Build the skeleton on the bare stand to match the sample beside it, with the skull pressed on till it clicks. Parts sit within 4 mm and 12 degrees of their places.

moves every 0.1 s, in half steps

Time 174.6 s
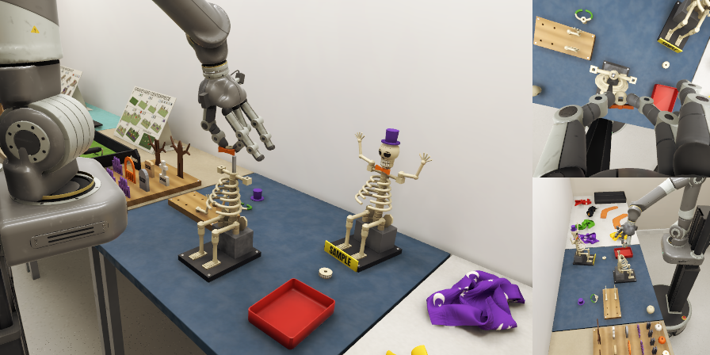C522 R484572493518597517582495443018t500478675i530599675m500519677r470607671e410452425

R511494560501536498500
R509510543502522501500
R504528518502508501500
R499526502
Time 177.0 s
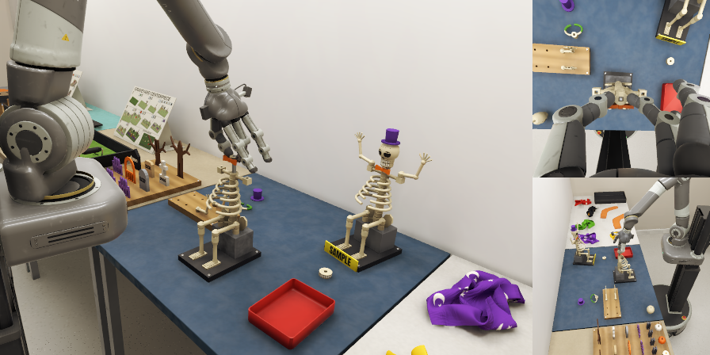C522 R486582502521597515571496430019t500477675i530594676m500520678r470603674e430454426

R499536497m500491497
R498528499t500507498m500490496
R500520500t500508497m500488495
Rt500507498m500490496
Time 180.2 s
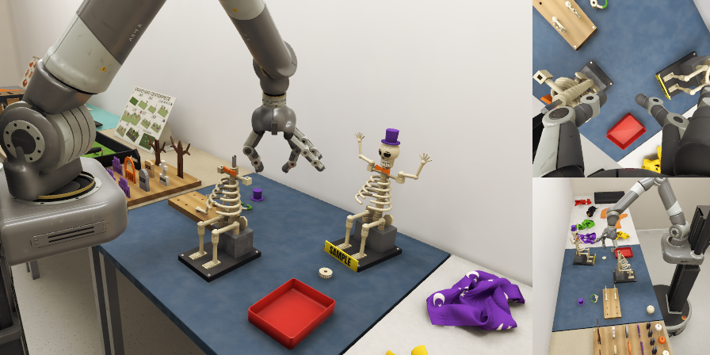C522 R513591504503598518600496507049t500463676i530625656m500535678r470625657e471471418

R545536476496444498500e560550478
R543538475495444497500e552546483
R541538474495444497500
R541538474495444497500
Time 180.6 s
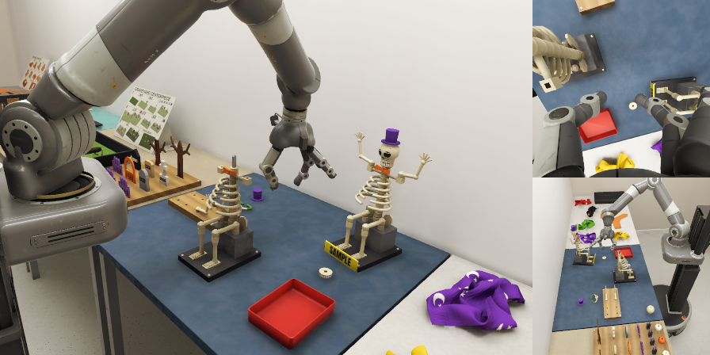C522 R523599498496599514587496549049t500463676i530625656m500535678r470625657e483482413

R542538473496444495500
R541538474497444496500
R539538473497444496500
R539540473497444494500e529542493
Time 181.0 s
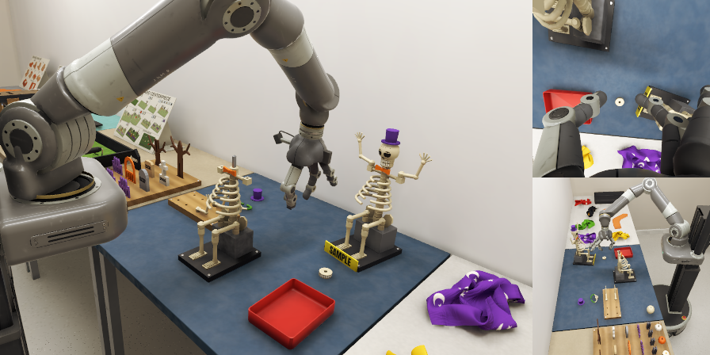C522 R531607492494599510562496579049t500463676i530625656m500535678r470625657e491492411

R538540475497444494500
R537540477498444495500
R537542477498444495500
R536544476498444495500
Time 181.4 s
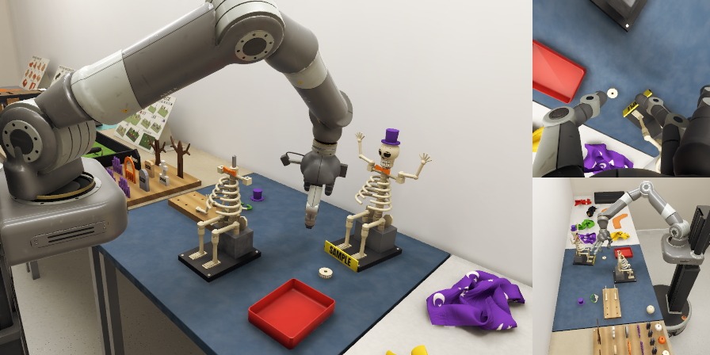C522 R540616487494600506522496598049t500463676i530625656m500535678r470625657e496501410

R535546478501444494500
R534548480501444494500
R532552479501444494500e519544490
R527560483503448495500e520548488
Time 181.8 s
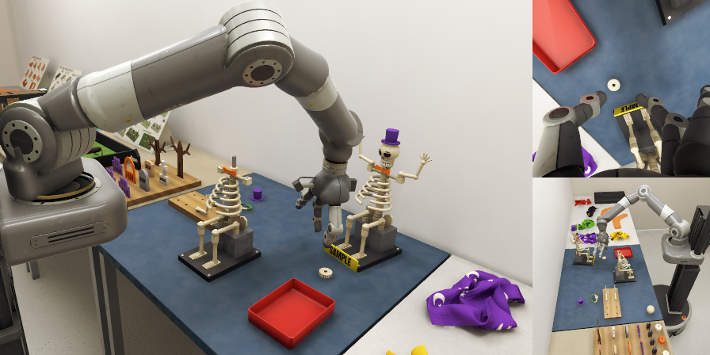C522 R547626482495600504478495597049t500463676i530625656m500535678r470625657e501510409

R522570485503454495500e520550493
R516566488500466496500e517546498
R506554494e511534501
R503534499501498498500
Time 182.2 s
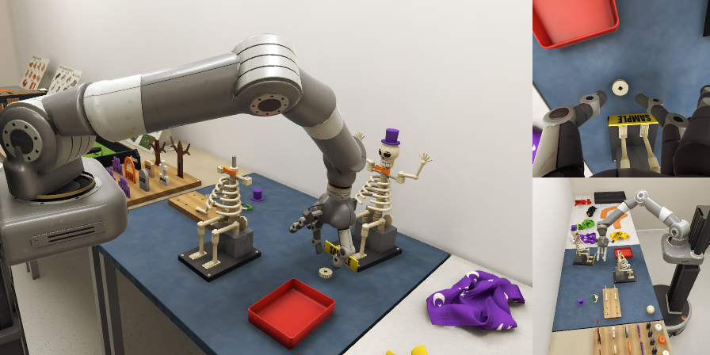C522 R552642478497600503449495586049t500463676i530625656m500535678r470625657e505520408

hold
R498502499
hold
hold
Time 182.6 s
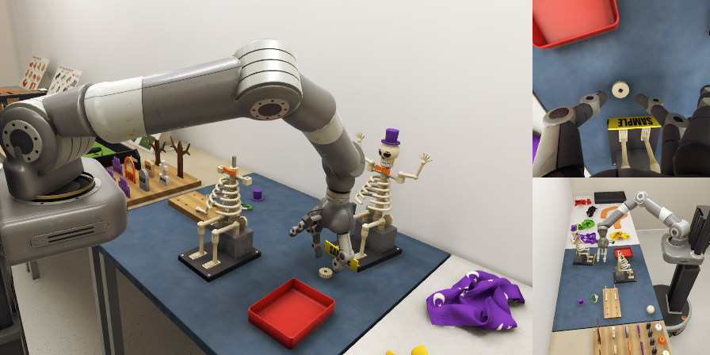C522 R552644478497600504449495586049t500463676i530625656m500535678r470625657e505521408

R501512503
R500526504
R499532502
R500530500
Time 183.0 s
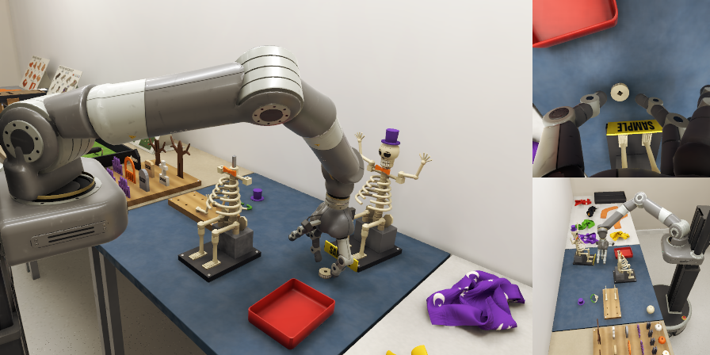C522 R552649479497600504449495586049t500463676i530625656m500535678r470625657e506524410

R500524500
R500516500501500498500
R500508500
hold
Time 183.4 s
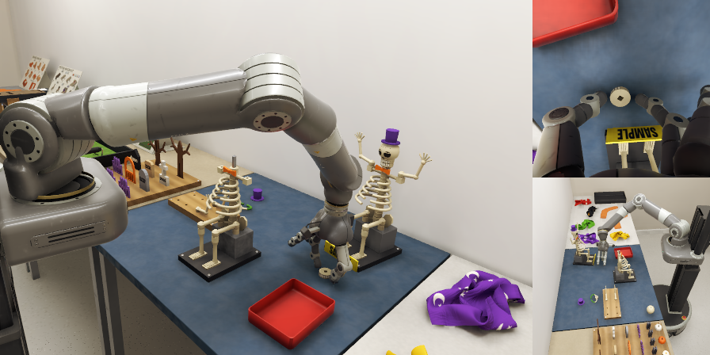C522 R552653479498600504449495586049t500463676i530625656m500535678r470625657e506526410

hold
Rt500508500m500491500
Rt500511500m500488500
Rt500511500m500489500
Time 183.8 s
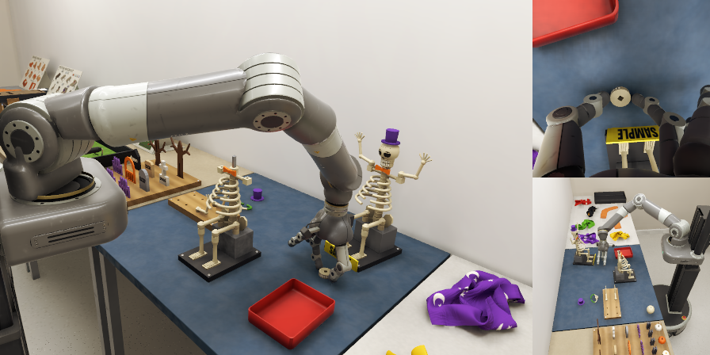C522 R552653479498600504449495586033t500470676i530625656m500527678r470625657e506526410

Rt500502500i500499501m500496499r500499501
Rt500506498i500495505m500489496r500495504
Rt500511496i500493506m500480492r500493506
Rt500514495i500493506m500478491r500493506
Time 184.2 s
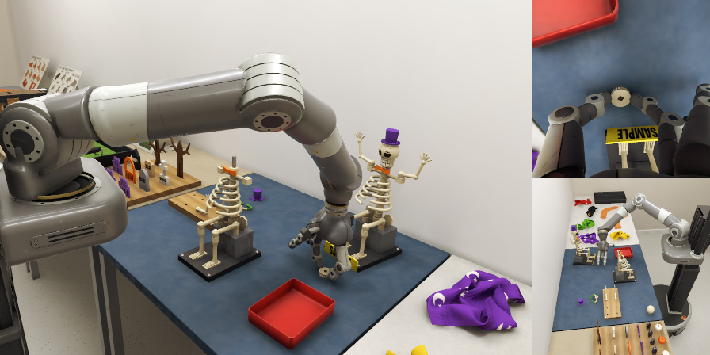C522 R552653479498600504449495586030t500471675i530620661m500525677r470620661e506526410

Ri500492506m500479492r500492506
R497488501t500515495i500492506m500478492r500492506
R492464502i500492506r500492506
R480438507500502500500i500492505r500492505
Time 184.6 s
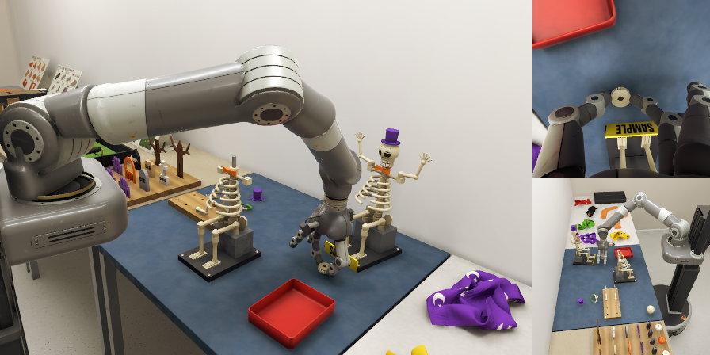C522 R550647479498600504449495586029t500472675i530611668m500524677r470611668e506524410

R462418516500508500500i500492505r500492505e481440490
R448404524500518500500i500493504r500494504
R441400525499526502500i500493504r500493504
R438400526499532502500i500494503r500496502
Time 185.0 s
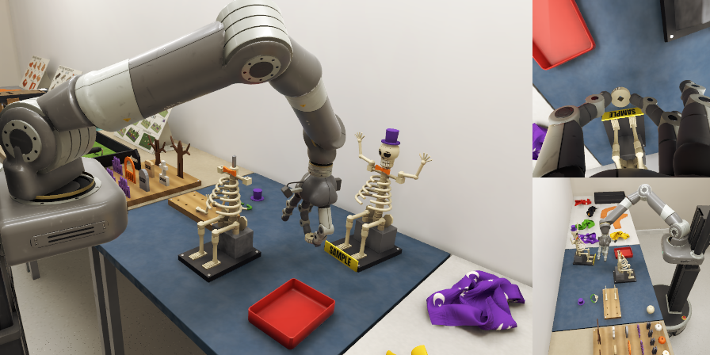C522 R539626485499600505463495593029t500472675i530602673m500524677r470602674e499507408

R437400528501534503500e460426499
R437400528501534503500i500496502r500498501e456430497
R434402526499534502500e452430504
R429406527499536502500i500496501r500497501
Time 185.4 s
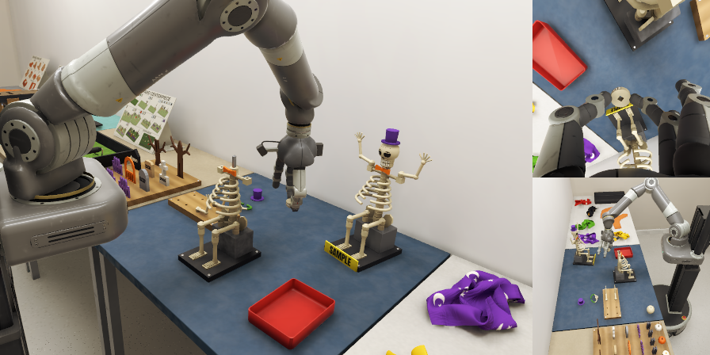C522 R524604491501600505489495599029t500472675i530597675m500524677r470599675e489490408

R427408526501536503500
R423412525500534504500
R418416526498534504500i500499500r500497501
R412420528499532502500e434446508
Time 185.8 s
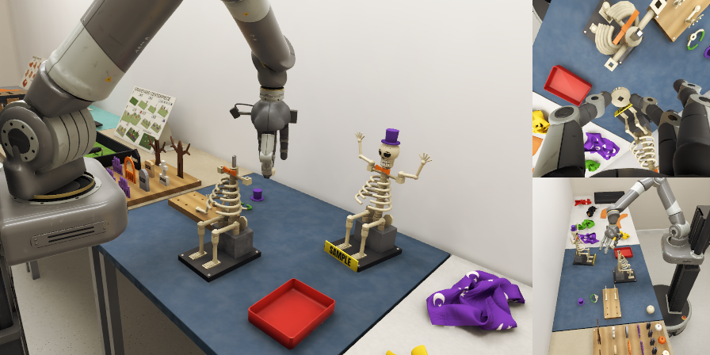C522 R507585497502600505516495599029t500472675i530594676m500524677r470596676e475474411

R409424526501528503500
R413434522501520503500
R420446518
R440474515499502502500
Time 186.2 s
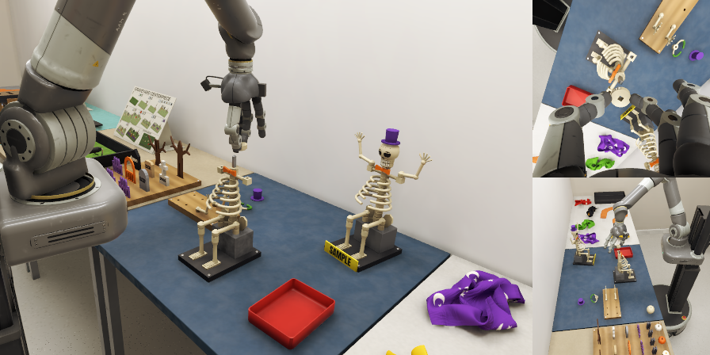C522 R488572501502600505528495596029t500472675i530594676m500524677r470595676e459464412

R471510507
R494524503
R502516501
hold
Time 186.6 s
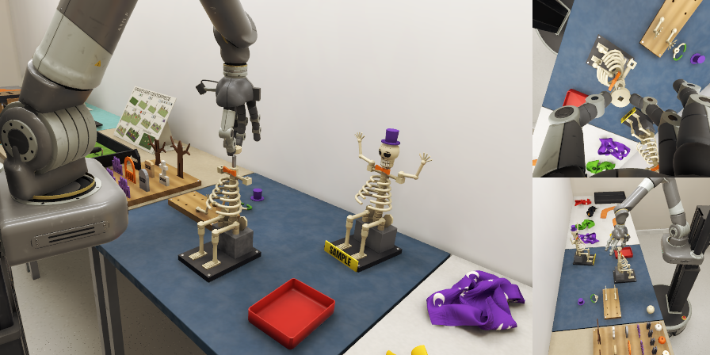C522 R486575502501600504528495596029t500472675i530594676m500524677r470595676e459464413

hold
hold
R501500503499500502500
R498504504496498507500
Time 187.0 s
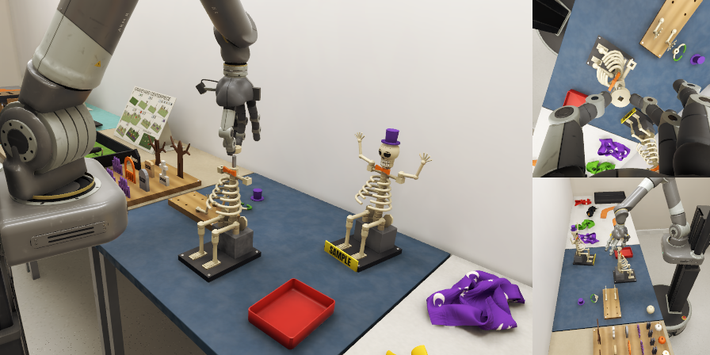C522 R486575502501600504528496596029t500472675i530594676m500524677r470595676e460464413

R498508504494498506500t500515495m500479493
R501508503
R499504502
R498506499
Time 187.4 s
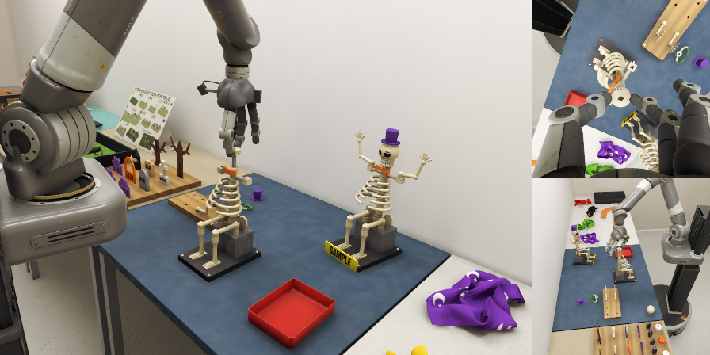C522 R486577503498600502527499596029t500472675i530594676m500524677r470595676e463466415

R501508498
R501508498
R500508500
R499508502
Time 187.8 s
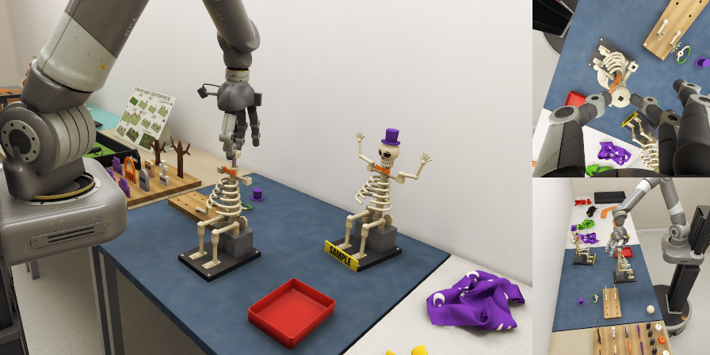C522 R486579502498600502527499596029t500472675i530594676m500524677r470595676e463466415

R499508502
hold
hold
hold
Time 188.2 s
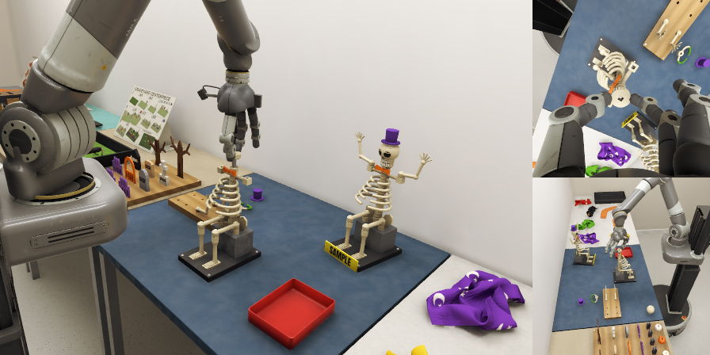C522 R486580502498600502527499596029t500472675i530594676m500524677r470595676e464467416

R497512501
R497526501
R499528502e520514504
R497524501
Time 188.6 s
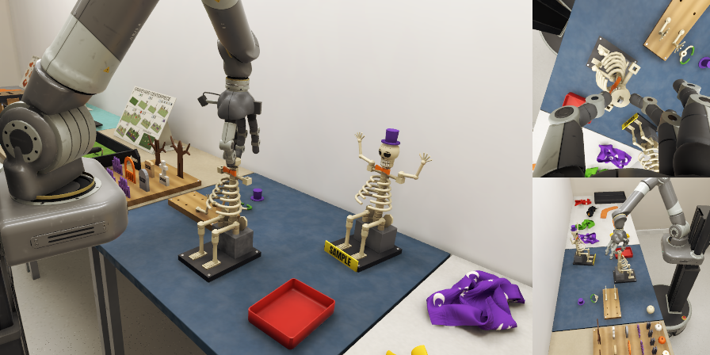C522 R486584503498600502527499596029t500472675i530594676m500524677r470595676e467468417

R497514501
hold
hold
R500500500
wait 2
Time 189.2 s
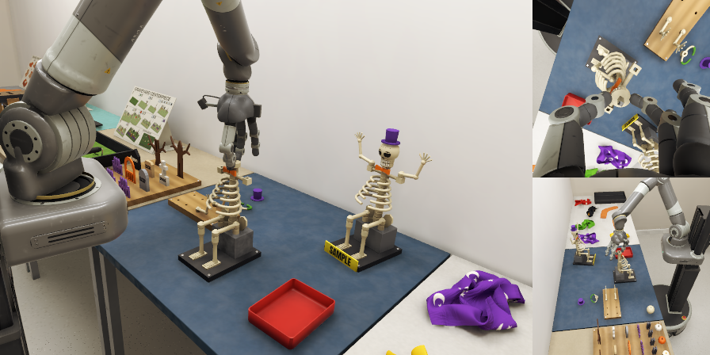C522 R486586502498600502527499596029t500472675i530594676m500524677r470595676e468469417

hold
Rt500513496m500482494
Rt500506498m500492498
R499498502t500499500m500501500
Rt500498500m500502500
Rt500497500m500503500
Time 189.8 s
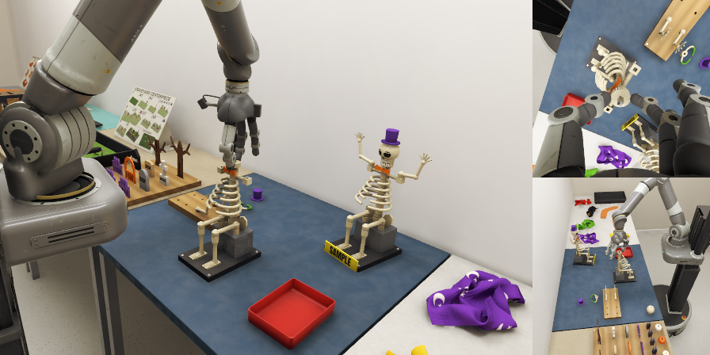C522 R486585502498600502527499596032t500470675i530594676m500526678r470595676e468469417

Rt500496500m500503500
Rt500489500i500512494m500511500r500512494
R500500500t500483500i500517491m500517500r500520489
Rt500487500i500521488m500515500r500520488
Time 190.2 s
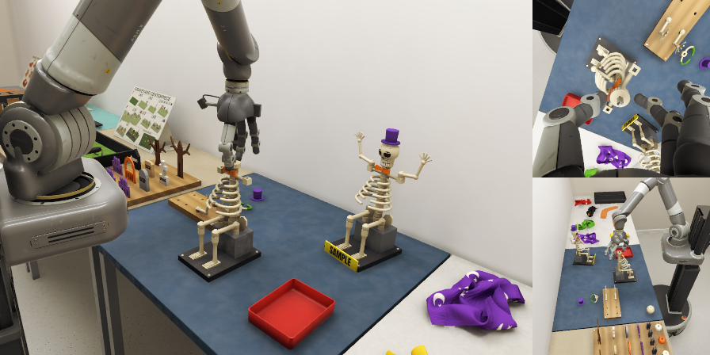C522 R486585503498600502527499596052t500461676i530603671m500536678r470605671e468469417

Ri500515490r500516489
Ri500511492r500511491
Rt500498500i500509493r500508494
hold
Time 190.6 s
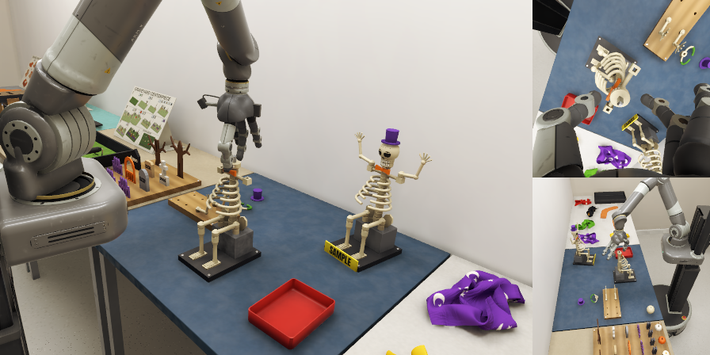C522 R486585503498600502527499596068t500453675i530619661m500545678r470621660e468469417

Ri500504497r500503498
R497498501
R482490504500498500500
R461482509500494500500
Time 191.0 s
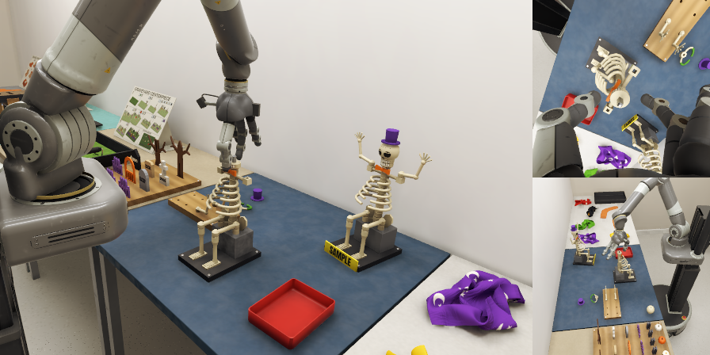C522 R484585503498600502527499596069t500453675i530625657m500545678r470623658e467468417

R430490517499480497500r500502498
R402506522498464495500r500502498
R393518526502452492500e487492529
R392524524502446492500e494498533
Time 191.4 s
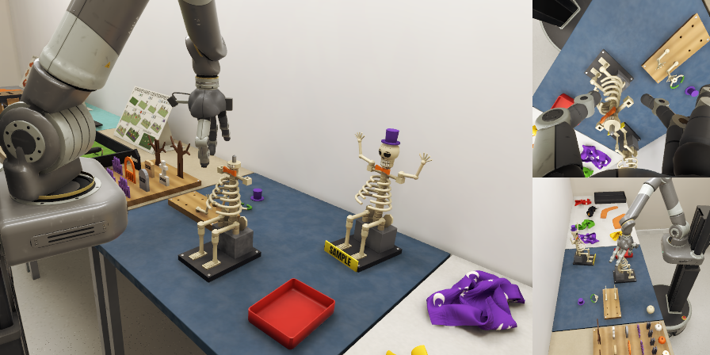C522 R465585508502600502502498600069t500453675i530624657m500545678r470623659e462465422

R396532521502444492500e496502541
R398538525504444493500r500503497
R402542527506444494500
R404546526506444494500
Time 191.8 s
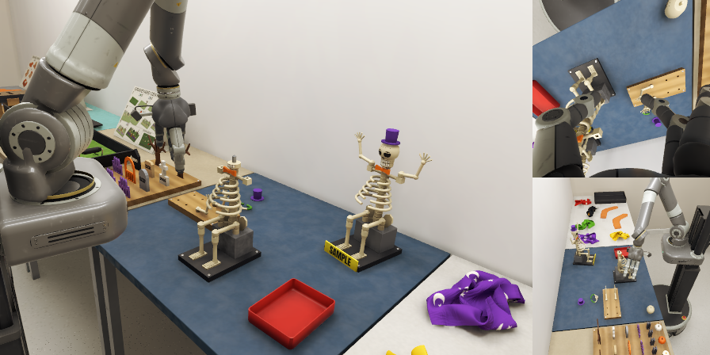C522 R445592513506600505464498593069t500453675i530624657m500545678r470623659e461467433

R406550527507444495500
R408554528509444496500e500524577
R410556529509444496500e498528580
R411558530509444496500e489532585
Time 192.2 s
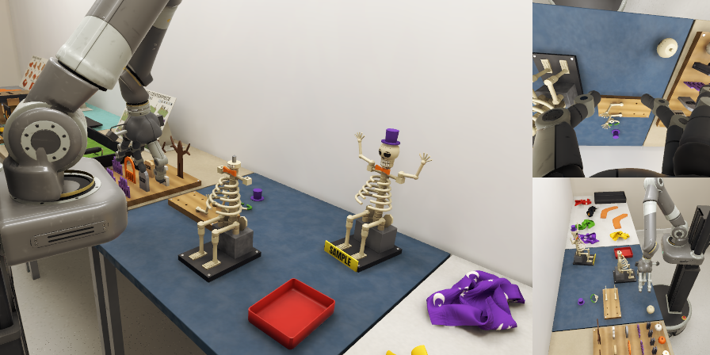C522 R422606520507599514424497565069t500452675i530624657m500545678r470622659e460472451

R411558530510444499500e484536585
R412560528510444499500e482540584
R414560529512444499500
R415562532511446501500
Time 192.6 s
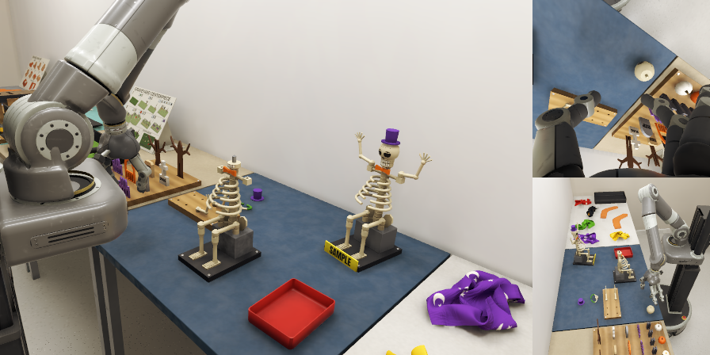C522 R402619527501598522403496526069t500452675i530624657m500545678r470622659e456481471

R421560528509456500500
R432556525506470501500
R457550516504484502500
R486542509
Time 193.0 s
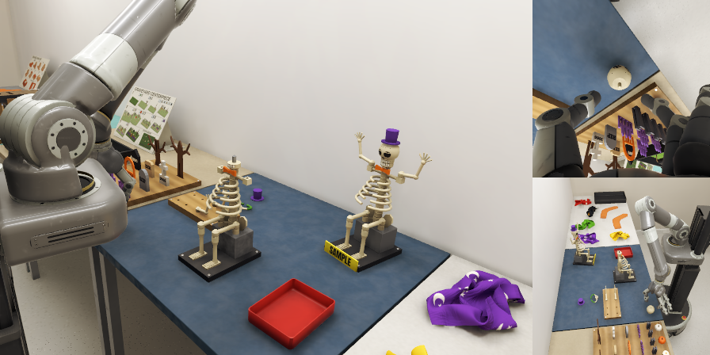C522 R387631532495597525400495501069t500453675i530624657m500545678r470622659e450492486

R501526503
hold
R502500501
hold
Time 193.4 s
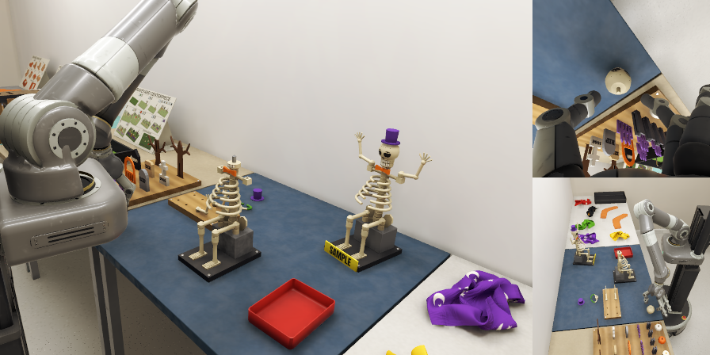C522 R387636533495597526400494500069t500452675i530624657m500545678r470622659e450494489

hold
hold
R503518499e506518510
R505536498501500498500e505532521
R504544500
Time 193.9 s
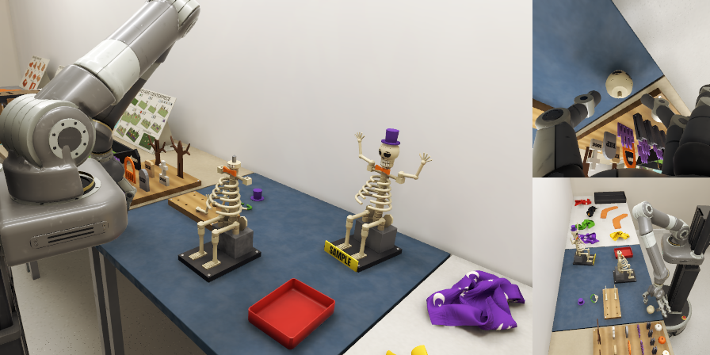C522 R387640533495596526400495501069t500452675i530624657m500545678r470622659e451498491

R502540501
R501532498
R501522498
R500510500
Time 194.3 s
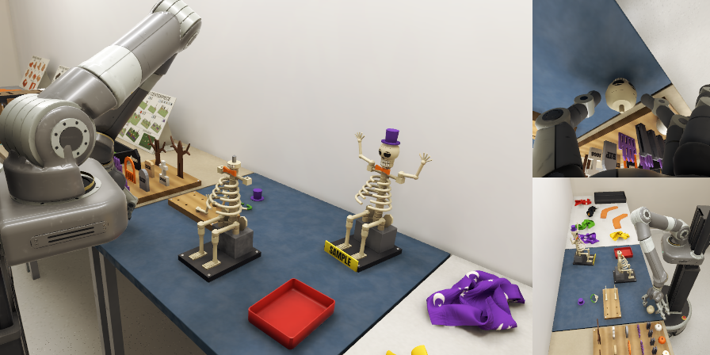C522 R388647533496596526400495501069t500452675i530624657m500545678r470622659e451504495

hold
hold
Rt500504500m500496500r500502498
Rt500512500m500488500
Rm500488500
